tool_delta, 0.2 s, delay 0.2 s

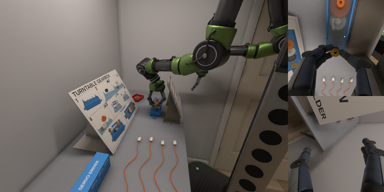R 310 271 921, -63 71 31, -63 -71 32, 126, tips 0 -75 146, 12 74 147, -12 74 147. L 77 360 719, 0 100 1, 98 0 -19, 14, tips 0 16 144, 12 -15 146, -12 -15 147. Base. Camera 443, 0 39 92, 100 -1 0

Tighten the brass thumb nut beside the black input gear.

R500500500t500500500 L501500499500500462504t500503500i500497500m500498500 B500500500
